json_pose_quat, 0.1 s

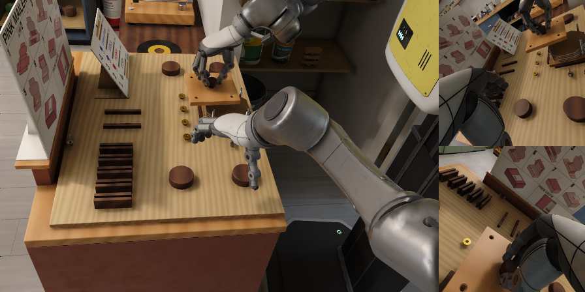R 513 -170 148, 1 0 -100, 99 12 1, 17, tips 16 32 134, 25 65 136, 7 66 135, -11 60 131. L 483 147 174, 3 -4 -100, -67 74 -5, 104, tips 7 26 126, 25 -127 125, 7 -128 126, -11 -129 122. Base. Camera 581 695 735, -10 -72 -69, -99 3 11
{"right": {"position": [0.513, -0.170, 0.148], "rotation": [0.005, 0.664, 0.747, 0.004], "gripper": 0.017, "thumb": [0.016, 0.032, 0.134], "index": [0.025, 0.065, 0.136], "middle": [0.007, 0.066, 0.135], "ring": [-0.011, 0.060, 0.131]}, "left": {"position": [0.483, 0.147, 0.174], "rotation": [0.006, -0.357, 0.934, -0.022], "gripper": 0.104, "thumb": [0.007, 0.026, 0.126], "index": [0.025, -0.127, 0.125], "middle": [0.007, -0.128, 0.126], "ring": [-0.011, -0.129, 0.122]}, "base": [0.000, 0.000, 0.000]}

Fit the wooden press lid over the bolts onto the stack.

{"right": {"position": [0.469, -0.175, 0.146], "rotation": [0.001, 0.664, 0.748, -0.001], "gripper": 0.002, "thumb": [0.017, 0.051, 0.129], "index": [0.023, 0.052, 0.131], "middle": [0.006, 0.061, 0.132]}, "left": {"middle": [0.007, -0.127, 0.126]}}
